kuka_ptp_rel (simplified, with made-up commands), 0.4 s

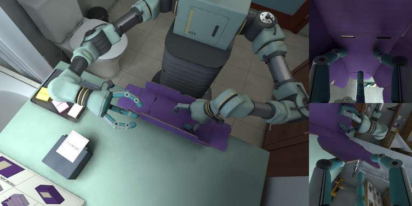R joints 80 31 -52 56 -72 101 94, 603 -105 192, -11 98 -19, 21 21 96, 57, tips 0 -36 147, 32 19 147, -32 19 147. L joints 84 35 -73 108 -112 97 72, 474 59 28, 1 -42 -91, 87 45 -20, 72, tips 0 43 147, 40 -22 147, -38 -22 146. Torso joints 251. Base. Camera 770 7 745, -38 -11 -92, -38 93 4

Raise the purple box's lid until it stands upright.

R: PTP_REL {A1 0.11, A2 -4.15, A3 -0.67, A4 -10.79, A5 -2.90, A6 -2.93, A7 -16.75}
R: GRIP(56.2)
L: GRIP(76.7)
L: SET_thumb({thumb_x 0.0, thumb_y 1.3, thumb_z -0.2})
